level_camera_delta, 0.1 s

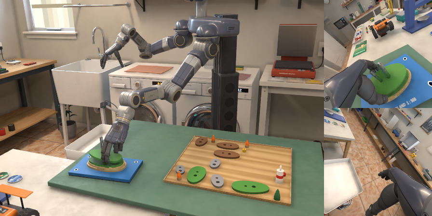R -313 379 1899, 0 100 0, -98 0 -21, 96, tips 15 -12 123, 21 106 124, 4 106 125, -13 107 122, -28 104 102. L -225 588 1137, -17 98 5, 28 0 96, 72, tips 15 -2 124, 24 -90 125, 6 -88 125, -10 -43 56, -22 -42 51. Base. Camera 657, -1 33 94, 100 3 0

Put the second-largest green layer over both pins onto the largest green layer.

R500500500 L501508500500500500485t501486500i499507500m500505500r499500501l500500500 B500500500
